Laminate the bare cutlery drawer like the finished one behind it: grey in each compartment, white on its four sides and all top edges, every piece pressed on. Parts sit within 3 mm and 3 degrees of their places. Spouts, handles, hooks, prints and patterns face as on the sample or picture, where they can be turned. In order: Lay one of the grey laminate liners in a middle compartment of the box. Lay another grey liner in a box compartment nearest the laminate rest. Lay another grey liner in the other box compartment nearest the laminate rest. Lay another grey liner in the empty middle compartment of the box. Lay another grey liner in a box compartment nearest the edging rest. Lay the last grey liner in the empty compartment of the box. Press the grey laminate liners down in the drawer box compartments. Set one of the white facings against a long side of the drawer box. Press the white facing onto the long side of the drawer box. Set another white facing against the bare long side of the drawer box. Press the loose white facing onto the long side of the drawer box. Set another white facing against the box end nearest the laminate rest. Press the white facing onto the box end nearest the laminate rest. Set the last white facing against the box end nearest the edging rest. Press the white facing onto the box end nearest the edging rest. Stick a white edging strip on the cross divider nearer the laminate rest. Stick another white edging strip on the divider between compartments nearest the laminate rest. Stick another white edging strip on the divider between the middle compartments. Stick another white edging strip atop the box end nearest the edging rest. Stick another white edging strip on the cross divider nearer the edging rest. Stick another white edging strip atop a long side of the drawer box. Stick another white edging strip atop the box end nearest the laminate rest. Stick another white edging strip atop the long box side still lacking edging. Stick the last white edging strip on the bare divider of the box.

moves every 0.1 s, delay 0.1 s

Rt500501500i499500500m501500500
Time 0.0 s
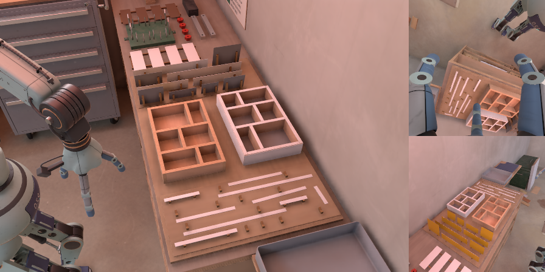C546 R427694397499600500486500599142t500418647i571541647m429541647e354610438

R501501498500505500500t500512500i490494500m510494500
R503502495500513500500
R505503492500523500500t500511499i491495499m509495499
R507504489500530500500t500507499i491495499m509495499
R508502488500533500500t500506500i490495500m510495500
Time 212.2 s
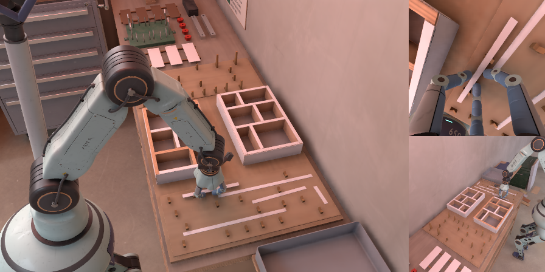C546 R499762442496598518525518405024t500481646i519511647m483510647e457627419

hold
hold
hold
R500494500t500501499i497498498m502499499
R500488500499500500500t500505498i493496497m506496497
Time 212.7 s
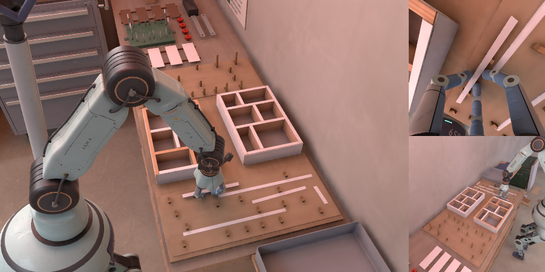C546 R499763442496598518525518405023t500481646i517510647m483509647e457627419

R500484501494500499500t500501500i498499499m501499499
R500484502490500498500t500503499i496498498m504498498
R500489503489500497500t500503499i496498498m504498498
R500496503490500497500
R500500501493500498500i497498499m503498499
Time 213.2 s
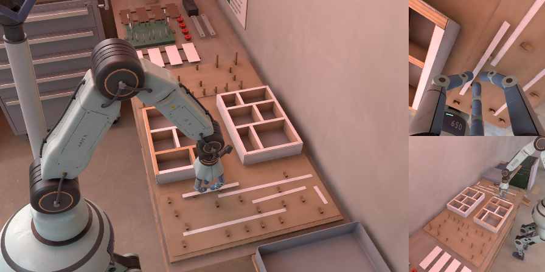C546 R499755442499600504525504403011t500485645i511506644m489506644e451623421

R500500500t500497501i503502502m496502502
Rt500500501i500500501m500500501
Rt500497501i504502502m496502502
Rt500502499i498499499m502499499
Rt500498501i503502502m497502502
Rt500501500i498499500m501499500
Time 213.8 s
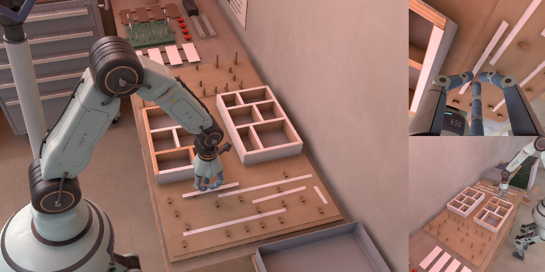C546 R499755442500600500526500403013t500485645i511507645m488507645e451623422

Rt500503500i496498499m504498499
Rt500504499
R503500500504500501500t500498501i503501501m498502501
R507501499507500502500t500497501m496502502
R509501498507500502500
R508502498507500502500t500499501
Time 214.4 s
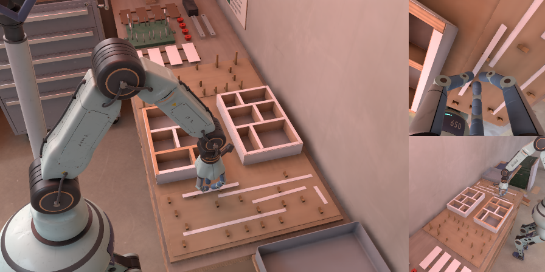C546 R502756442498600507525508404013t500485646i512507646m487507646e453624420

R505501499i501501501
hold
hold
hold
hold
R500505500501500501500
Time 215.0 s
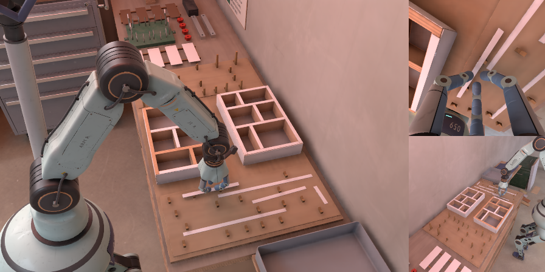C546 R503756442497599511525512404015t500484647i513508647m487507646e454625419

R500510501
R500511501501501501500
R500508501
R499506501501500500500
R499505501
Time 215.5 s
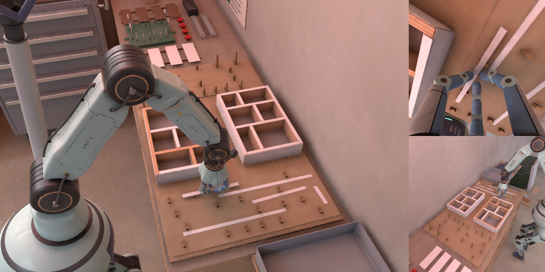C546 R503760442496599513524514404015t500484647i513508647m487507646e457627420

hold
hold
hold
R500499500
hold
hold
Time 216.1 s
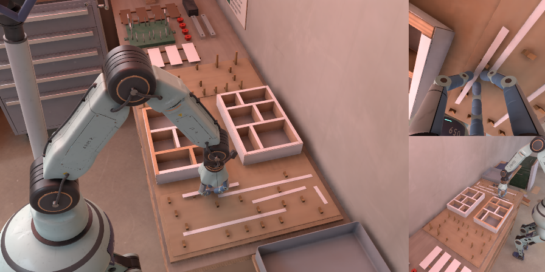C546 R503761442496599513525514404015t500484647i513508647m487507646e458628420

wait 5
R500501500
hold
hold
hold
Rt500505500i495497500m503498501
hold
Rt500505500i495497500m504498500
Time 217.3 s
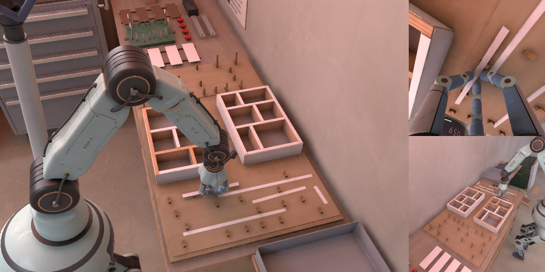C546 R503761442496599513525514404012t500486647i512507647m488507647e458628420

Rt500506500m506497500
Ri500499499m506497499
Rt500505500m505496499
R500501500t500503498i496497498m503497497
Rt500506496i492494496m506494495
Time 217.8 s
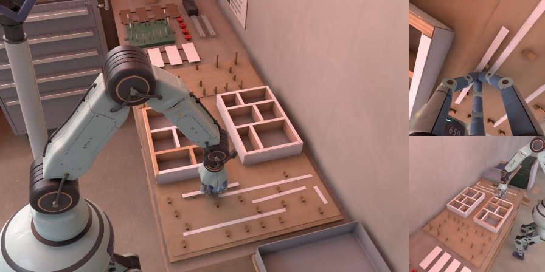C546 R503761442496599513525514404004t500491648i509506647m493506648e458627420

Rm506494495
hold
hold
R500491501
R498480503
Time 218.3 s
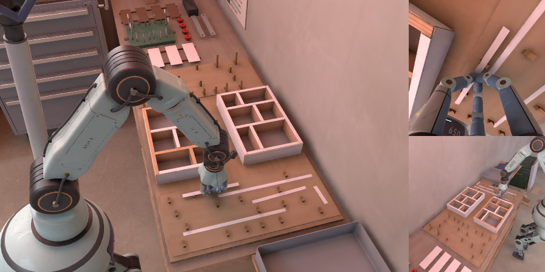C546 R503761442496599513525514404000t500491647i506503645m494507647e458628420

R492471511499500500500
R485467521497500499500
R479469532496501499500
R474475539496501499500
R472486542496501499500
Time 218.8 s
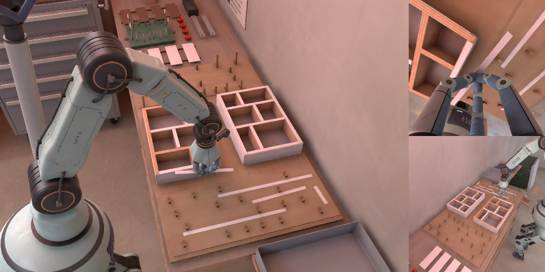C546 R494744455498600508524508403000t500491647i506503645m494506647e443619422

R470495545496501499500
R470503545496501500500
R472507542497501500500
R478508533498500500500
R485506522498500500500
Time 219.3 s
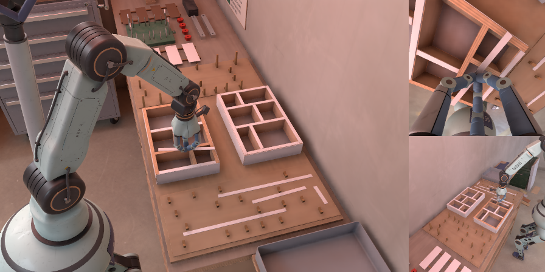C546 R481745476499600501523501403000t500491647i506503645m494506647e439619431

R492504511
hold
R500500500501500500500
hold
hold
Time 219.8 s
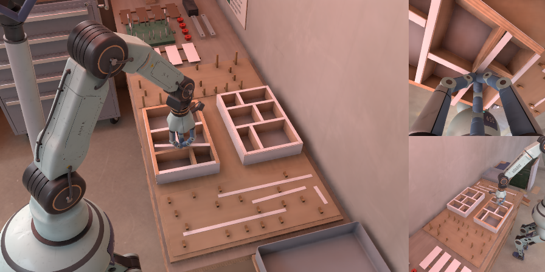C546 R478746480500600500523500403000t500491647i506503645m494506647e439621435

hold
R502503501496497502500t500505498i496498498m505495497
R503505503493494504500m504495497
R502508503t500504498i497499499
R500508501m503495498
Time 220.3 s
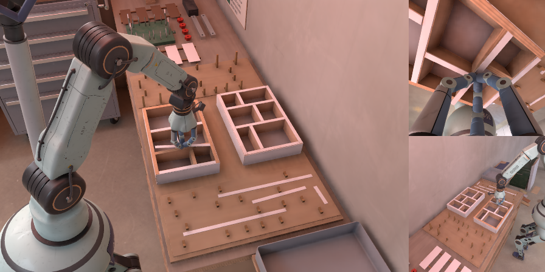C546 R479748481496600494528495404000t500491647i506503646m494506647e441623437

R500507500500500500500
R500506500m503496498
R500504500
Ri498499499
R500501500t500503499
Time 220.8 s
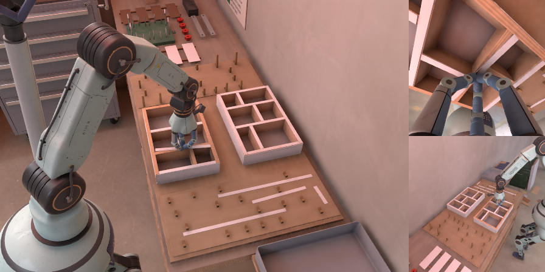C546 R479750481496600494528495404001t500491647i506503646m493507647e443624439

R500500500
R500499500
R500498500
hold
R500499500
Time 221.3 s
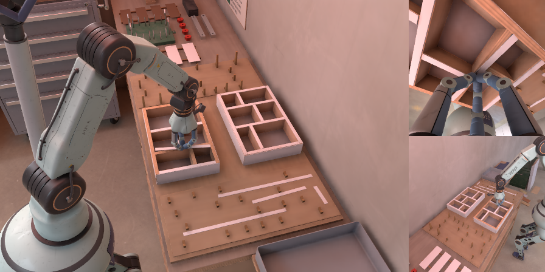C546 R479750481496600493528495404001t500491647i506503646m493506647e443624439

hold
hold
hold
R500499500
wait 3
R501492499t500506497i495498497m506494496
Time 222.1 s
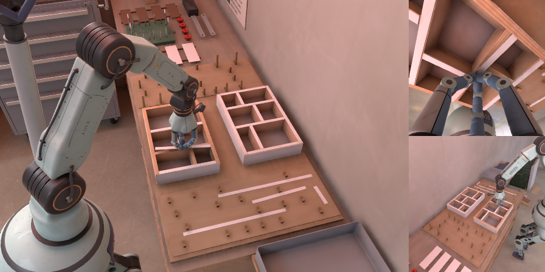C546 R479749481496600493528495404001t500491647i506503646m493506647e442624439

R503484495i494497497m507494496
R510482482
R518485468500499500500
R524490459
R526496454499499500500
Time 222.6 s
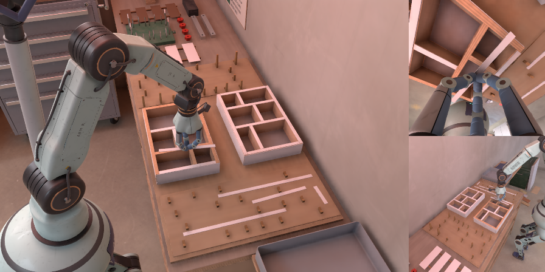C546 R486742468496600494529495404000t500491647i506503646m494506647e441620430

R527504454499499500500
R526513455499499500500
R523525460499499500500
R519532468
R513529478
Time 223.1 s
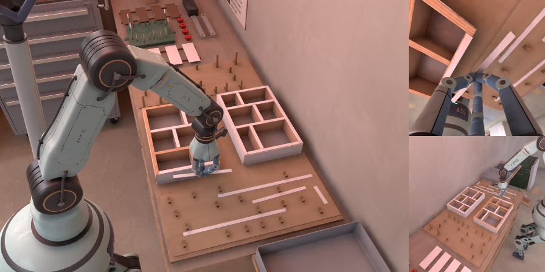C546 R497749447495600494530495405000t500491647i506503646m494506647e447621425

R508521487500499499500
R503511494
hold
hold
R500500501
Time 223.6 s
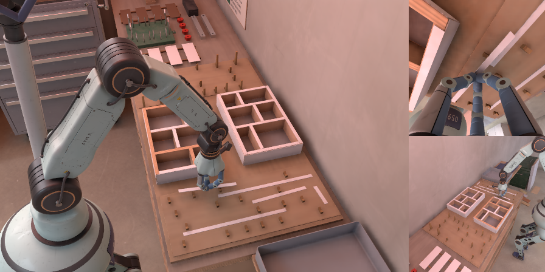C546 R500756442496600494531495405000t500491647i506503646m494506647e453625425

hold
hold
hold
R499505499501496498500
R498511499502493496500
R498511499502494496500
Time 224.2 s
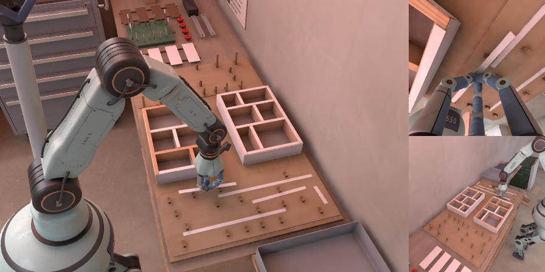C546 R500759442499600495536495407000t500491647i506503646m494506647e454626425

R499508499
hold
hold
hold
Rt500504497i496498497m505494496
Rt500499499i502502499m499498498
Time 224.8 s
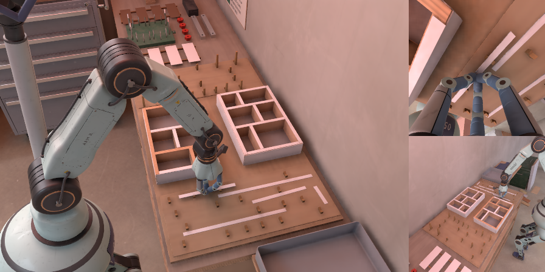C546 R499761442501600496538496408000t500491647i506503646m494507647e454626425

Rt500492499i508505500m492502499
Rt500490500i510507501m490503500
Rt500491501m490504501
Rm495503501
Rm498501500
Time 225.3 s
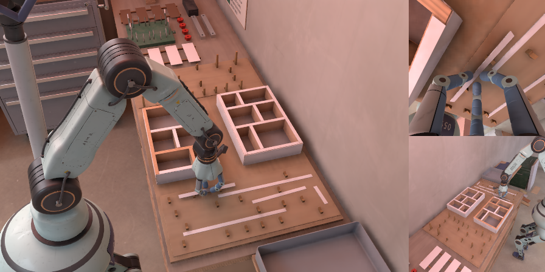C546 R499761442501600496538496408020t500482647i515509646m484509647e454626425

hold
R500501500
R500502500
R500502500
R500502500
R500502500
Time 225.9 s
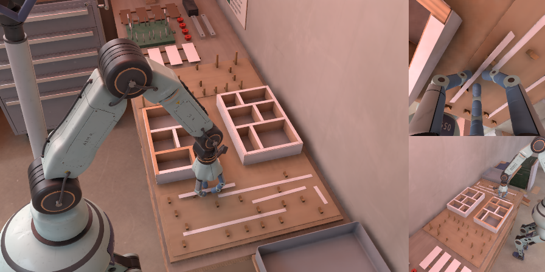C546 R499761442501600496538496408022t500481647i516510646m483510646e455627425

R500502500
hold
hold
hold
R500495500t500502499i499499499m502499499
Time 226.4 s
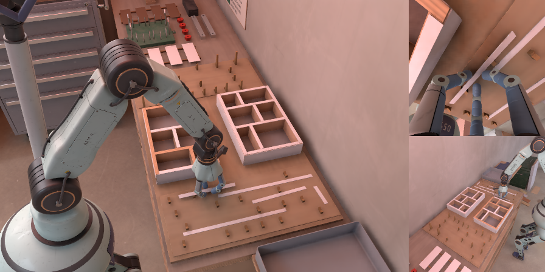C546 R499762442501600496538496408022t500481647i516510646m483510646e455627425

R500490500t500506498i494496498m506497498
R500486500501503500500t500502500i499499500m501499500
R500485499502507501500t500504499i496498499m504498499
R500490499503509501500t500500501i500500501m500500501
R501496499503509501500t500502499i498499499m502499499
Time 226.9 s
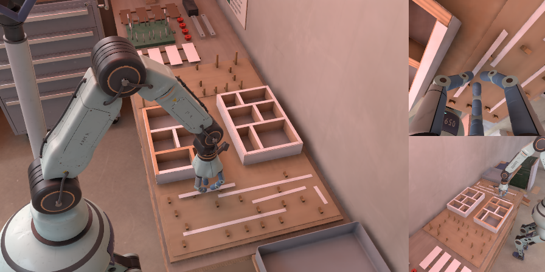C546 R499756442500600498530498405014t500485646i513508645m487507645e451624423

Rt500499501i502501501m498501501
Rt500503499i498498499m503498499
Rt500504498i495497498m505497498
Rt500499500i502501501m498501501
Ri502501502m498501502
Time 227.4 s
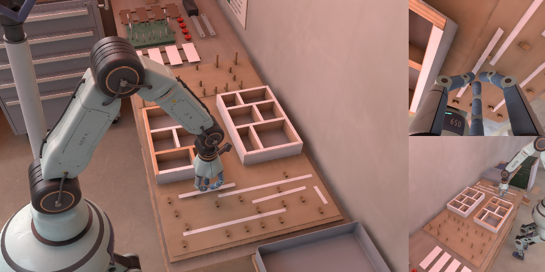C546 R499756442499600500526500403008t500488645i510506644m490506645e451624422

Rt500497502
hold
hold
R500502498505501501500
R500505497511501503500
R501507495514500504500
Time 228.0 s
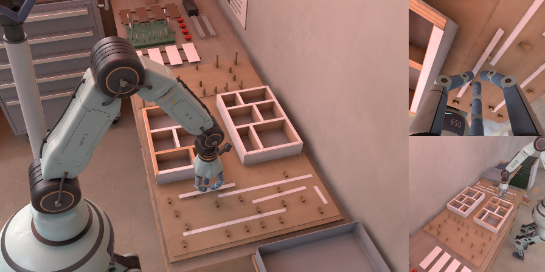C546 R499756442499600502525503403015t500485647i513508647m487508647e452624422

R502508495514500504500
R501508496512500503500
R500508498510500503500
R500506500506500502500
R500505501
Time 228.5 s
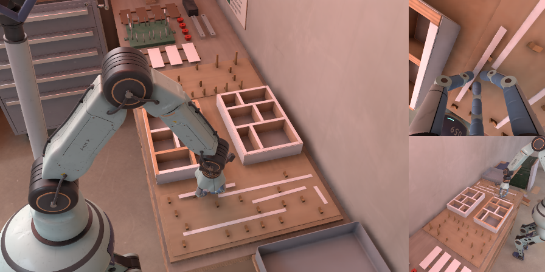C546 R500760441492596527524528407015t500485647i513508647m487508647e458627416

R500503501
hold
hold
R500499499
hold
hold
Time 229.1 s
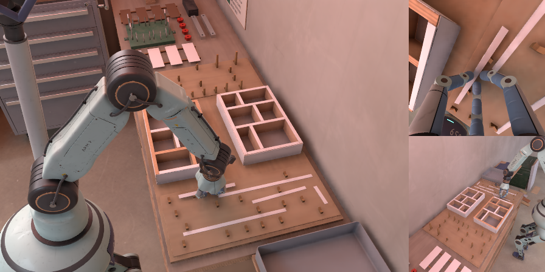C546 R500761441492596527524528407015t500485647i513508647m487508647e459628416

hold
R500501501
hold
R500500500
hold
Rt500505500i495497500m505497500
hold
Rt500505500i495497500m505497500
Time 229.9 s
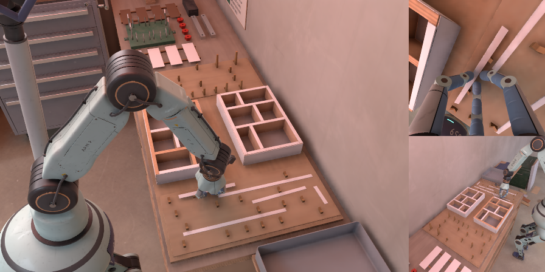C546 R500761441492596527524528407010t500487647i512507647m489507647e459628416

Rt500505500i495497500m506497500
Rt500503500i495497500m505497500
Rt500502499i497498498m503498498
Rt500506496i494496495m506496495
Ri494496495
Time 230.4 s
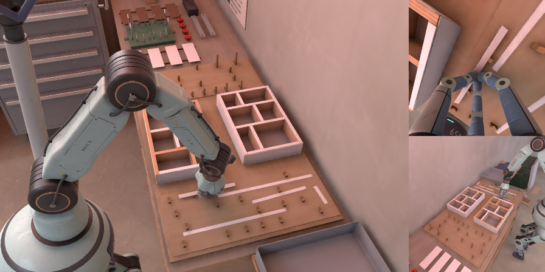C546 R500761441492596527524528407002t500490648i507505648m493505648e459628416

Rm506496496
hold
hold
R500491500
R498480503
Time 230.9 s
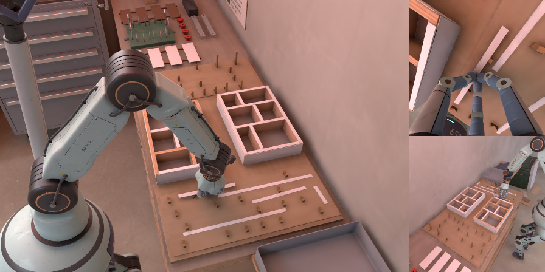C546 R500761441492596527524528407002t500489647i507505646m494505646e459628416

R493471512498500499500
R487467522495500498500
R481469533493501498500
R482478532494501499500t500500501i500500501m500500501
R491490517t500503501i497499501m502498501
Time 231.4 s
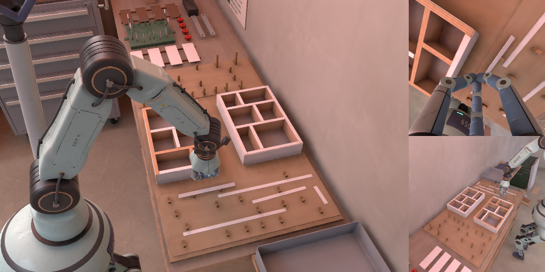C546 R495747450495598521524521405000t500492646i507503646m494504646e445619418

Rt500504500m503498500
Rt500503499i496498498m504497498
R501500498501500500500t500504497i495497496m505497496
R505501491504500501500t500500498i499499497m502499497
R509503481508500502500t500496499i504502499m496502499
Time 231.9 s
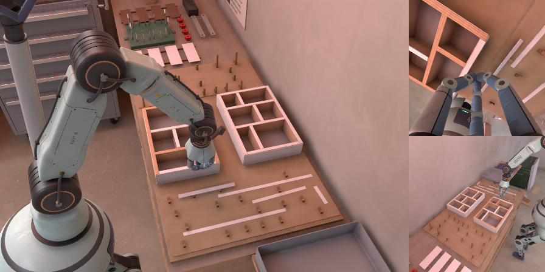C546 R493744454495598519524519405000t500492647i507504647m494504648e443618419

R514505473512499503500t500493500i506504500m493504500
R515511471513499503500i506504500
R513522475510499503500
R509529482507499502500
R505526490504500501500
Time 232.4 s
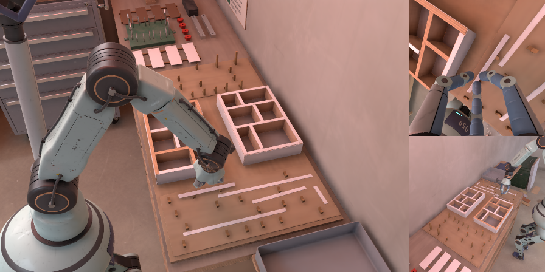C546 R499750442490592537523538411013t500485647i513507646m488507647e452623412

R502517495502500500500
R501508498
R500502500500500500500
hold
hold
hold
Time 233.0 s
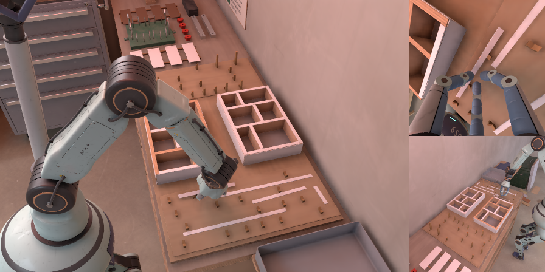C546 R500757439489590541523543412015t500485647i514508646m487508647e460628411

R499504503
R498507505
R498508506
R499507504
R500506503
R500504502
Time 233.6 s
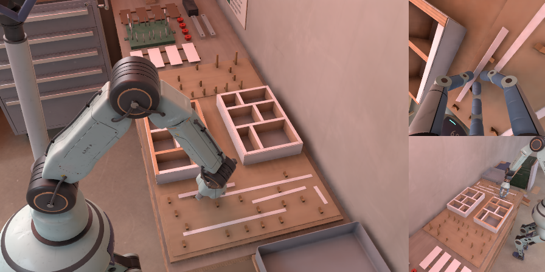C546 R499761441489590541523543412015t500485647i514508646m487508647e462630412

hold
hold
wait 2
R500501501
hold
hold
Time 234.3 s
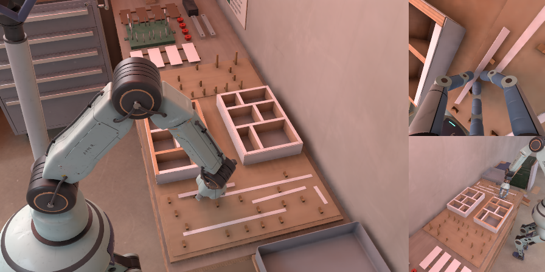C546 R499762442489590541523543412015t500485647i514508646m487508647e462630413

hold
hold
R499499500
hold
R500500500
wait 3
Rt500505500i496498500m505497500
hold
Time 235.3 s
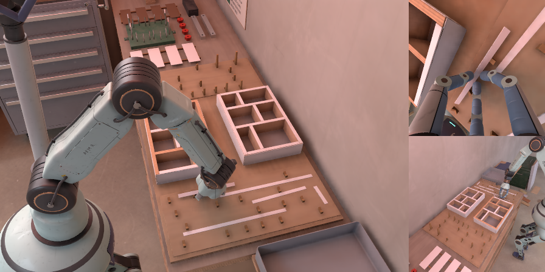C546 R499762442489590541523543412015t500485647i514508646m487508647e462630413

Rt500505500m505497500
Rt500506500i496497500m501499499
R500500500t500506500i496497500
Rt500504500i496497500
R500501500500501501500t500500499i495496500
